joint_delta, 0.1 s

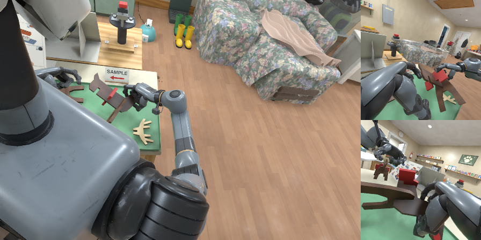R joints 35 9 -37 55 -83 56 112, 511 148 139, -21 48 -85, 25 87 42, 20, tips 15 20 108, 26 73 108, 6 40 68, -13 38 63. L joints -56 61 6 123 -31 17 133, 358 292 215, 23 -76 -61, -97 -24 -6, 36, tips 17 -10 113, 27 -82 114, 6 -44 75, -13 -40 67. Torso joints 758. Base. Camera -33 -210 872, 63 14 -77, 48 -84 24

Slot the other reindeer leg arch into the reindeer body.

R523473511419520505444485t504516495i499484494m500500500r500500500 L471507572506462547448499t499499500i500500500m500500500r500500500 T499 B500500500
